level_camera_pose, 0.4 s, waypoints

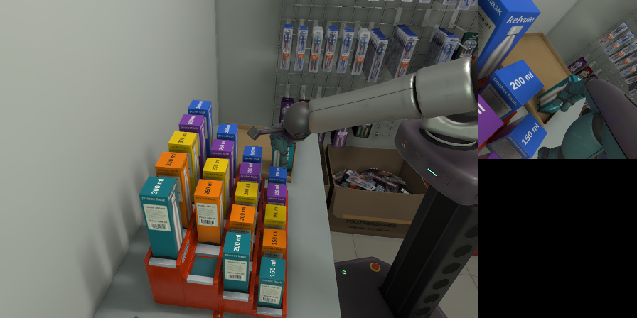R 124 532 755, 9 99 14, -16 -12 98, 61, tips 15 9 125, 23 84 126, 6 85 126, -10 41 65, -22 39 59. Base. Camera 721, 1 59 81, 100 -1 0
R531633439509599514484488598061t500500500i500500500m500500500r500500500l500500500 B500500500

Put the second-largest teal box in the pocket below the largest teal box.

R540632481523596516444500583061i500501500m500501500r500499501l501500500
